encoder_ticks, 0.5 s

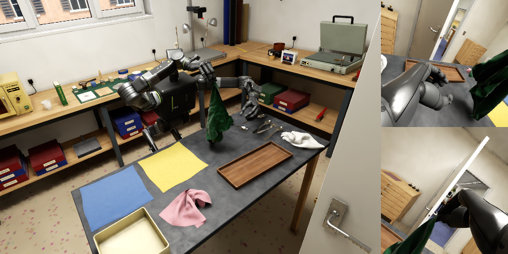R joints 140 34 -80 105 57 -75 67, 539 -66 419, 69 12 -71, 70 12 70, 0, tips 13 44 125, 22 49 125, 5 51 125, -12 48 122, -28 49 109. L joints 86 61 -65 102 111 -34 45, 566 136 158, -5 -90 -43, -99 9 -8, 27, tips 15 -26 124, 21 -67 125, 4 -68 125, -13 -68 122, -28 -69 110. Torso joints 177. Base. Camera 1319 -738 823, -70 46 -54, 59 80 -8
3640,2439,1133,3238,2697,1190,2815,0,13,44,125,22,49,125,5,51,125,-12,48,122,-28,49,109,3024,2738,1307,3212,3311,1662,2556,27,15,-26,124,21,-67,125,4,-68,125,-13,-68,122,-28,-69,110,177,0,0,2048

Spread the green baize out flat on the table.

3641,2439,1133,3238,2696,1191,2815,0,19,79,106,19,29,115,5,40,120,-12,47,122,-28,50,109,3024,2738,1307,3212,3311,1663,2555,27,15,-26,124,21,-68,125,4,-68,125,-12,-68,122,-27,-69,110,177,0,0,2048
